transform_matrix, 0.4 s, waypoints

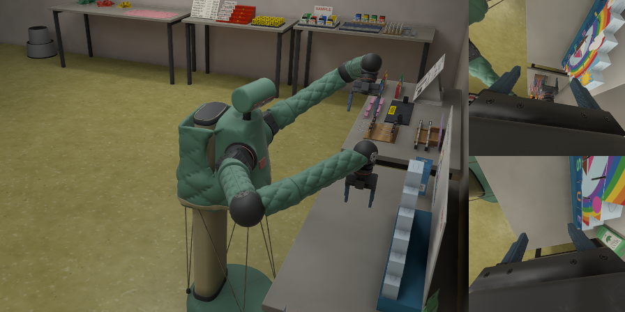R 625 -363 349, 0 0 -100, 100 -7 0, 80. L 571 9 575, -3 -50 -87, 100 -7 0, 100. Base. Camera 679 -1992 1334, -29 84 -46, 94 33 1
right matrix: 0.066 0.998 0.002 0.625 0.998 -0.066 -0.004 -0.363 -0.004 0.003 -1.000 0.349; gripper: 0.080
left matrix: 0.059 0.998 -0.033 0.571 0.866 -0.068 -0.495 0.009 -0.496 0.001 -0.868 0.575; gripper: 0.100
base: 0.000 0.000 0.000

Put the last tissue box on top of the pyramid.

done
